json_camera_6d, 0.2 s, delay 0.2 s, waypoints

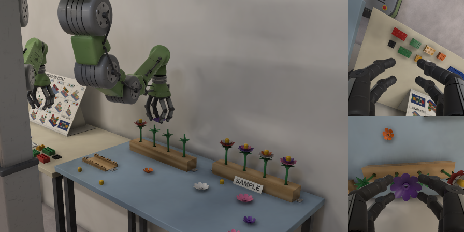R -61 8 1654, -1 96 28, -71 -20 67, 42, tips 18 -29 146, 18 29 146, -18 29 146, -18 -29 146. L -589 -46 1780, -1 96 29, -96 -9 26, 36, tips 18 26 147, 18 -26 147, -18 -25 147, -18 26 147. Base. Camera 1453, 1 -96 -29
{"right": {"position": [-0.061, 0.008, 1.654], "rotation": [-0.702, 0.194, -0.685, -0.712, -0.202, 0.673], "gripper": 0.042, "thumb": [0.018, -0.029, 0.146], "index": [0.018, 0.029, 0.146], "middle": [-0.018, 0.029, 0.146], "ring": [-0.018, -0.029, 0.146]}, "left": {"position": [-0.589, -0.046, 1.780], "rotation": [-0.278, 0.274, -0.921, -0.960, -0.092, 0.263], "gripper": 0.036, "thumb": [0.018, 0.026, 0.147], "index": [0.018, -0.026, 0.147], "middle": [-0.018, -0.025, 0.147], "ring": [-0.018, 0.026, 0.147]}, "base": [0.000, 0.000, 0.000]}

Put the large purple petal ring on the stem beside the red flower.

{"right": {"position": [-0.084, 0.000, 1.700], "rotation": [-0.683, 0.199, -0.702, -0.730, -0.204, 0.652], "gripper": 0.028, "thumb": [0.018, -0.027, 0.147], "index": [0.018, 0.025, 0.146], "middle": [-0.018, 0.026, 0.146], "ring": [-0.018, -0.026, 0.146]}, "left": {"position": [-0.589, -0.046, 1.781], "rotation": [-0.286, 0.274, -0.918, -0.958, -0.096, 0.270], "gripper": 0.036, "thumb": [0.018, 0.026, 0.147], "index": [0.018, -0.026, 0.147], "middle": [-0.018, -0.026, 0.147], "ring": [-0.018, 0.026, 0.147]}, "base": [0.000, 0.000, 0.000]}
